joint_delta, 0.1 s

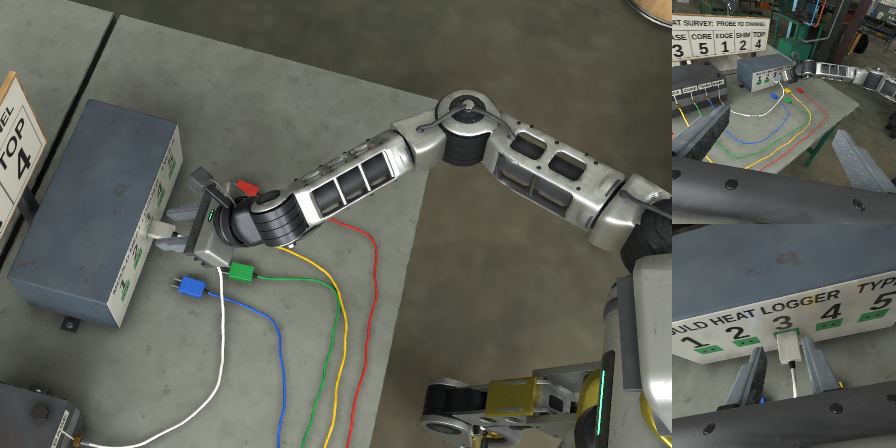R joints 78 28 -86 75 -141 56 61, 684 -152 79, 75 0 -66, 0 -100 1, 39. L joints 8 59 65 131 -56 93 1, 266 298 373, 63 -70 -33, -74 -67 1, 110. Torso joints 392. Camera 460 249 1108, -1 -42 -91, -97 -23 11

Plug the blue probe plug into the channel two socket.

R492512500599454569574500
